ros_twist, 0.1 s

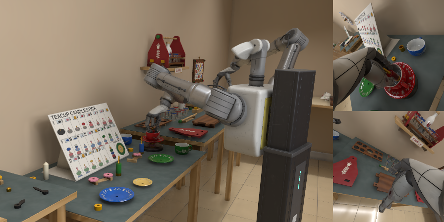R 502 -487 331, 0 0 -100, 100 0 0, 104, tips 9 -10 133, 25 112 135, 7 113 135, -11 113 131. L 650 -13 111, 1 1 -100, -22 -97 -1, 21, tips 15 -32 134, 26 -70 135, 7 -68 136, -11 -44 71. Base. Camera -585 1363 570, 63 -76 -19, -76 -65 5

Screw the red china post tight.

right_twist: {linear: {x: 0.000, y: 0.000, z: 0.000}, angular: {x: 0.00, y: 0.00, z: 0.00}}
right_gripper: {position: 0.104}
right_thumb: {thumb_x: 0.000, thumb_y: 0.000, thumb_z: 0.000}
right_index: {index_x: 0.000, index_y: 0.000, index_z: 0.000}
right_middle: {middle_x: 0.000, middle_y: 0.000, middle_z: 0.000}
right_ring: {ring_x: 0.000, ring_y: 0.000, ring_z: 0.000}
left_twist: {linear: {x: 0.004, y: 0.002, z: -0.007}, angular: {x: -0.03, y: 0.02, z: -1.70}}
left_gripper: {position: 0.003}
left_thumb: {thumb_x: -0.002, thumb_y: 0.029, thumb_z: 0.001}
left_index: {index_x: 0.002, index_y: -0.026, index_z: 0.003}
left_middle: {middle_x: 0.000, middle_y: 0.000, middle_z: 0.000}
left_ring: {ring_x: 0.000, ring_y: 0.000, ring_z: 0.000}
cmd_vel: {linear: {x: 0.000, y: 0.000}, angular: {z: 0.00}}
